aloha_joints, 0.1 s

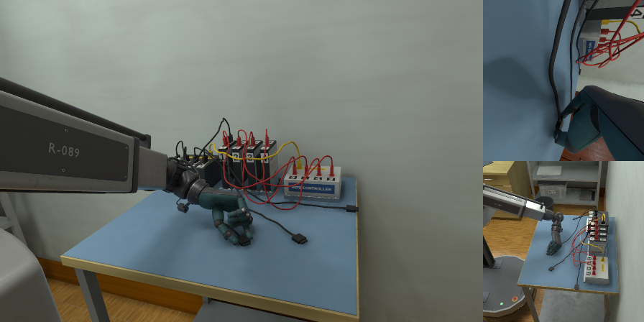R joints -9 64 105 -59 -87 53, 536 -101 10, -58 -55 -60, 69 -72 0, 7, tips 12 30 122, 15 68 123, 6 36 86, -9 32 79, -18 32 70. Torso joints 700. Base. Camera 3 -329 386, 88 35 -31, 34 -94 -9
[-0.159, 1.114, 0.105, -1.031, -1.522, 0.924, 0.07, 0.012, 0.030, 0.122, 0.015, 0.068, 0.123, 0.006, 0.036, 0.086, -0.009, 0.032, 0.079, -0.018, 0.032, 0.070, 0.700, 0.000, 0.000, 0.000]

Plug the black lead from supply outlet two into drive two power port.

[-0.158, 1.112, 0.105, -1.027, -1.517, 0.925, 0.00, 0.015, 0.032, 0.121, 0.016, 0.062, 0.122, 0.007, 0.036, 0.086, -0.009, 0.032, 0.078, -0.018, 0.033, 0.071, 0.700, 0.000, 0.000, 0.000]
